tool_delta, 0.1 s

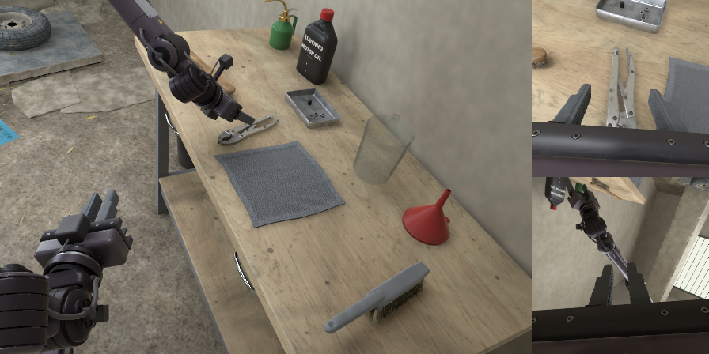R -161 527 457, -1 10 99, -93 37 -5, 17. L 46 663 928, 60 62 51, 65 0 -76, 72. Camera 1600, 12 68 72, 99 -17 0

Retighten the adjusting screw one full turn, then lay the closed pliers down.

R500500500500500500500 L498498472
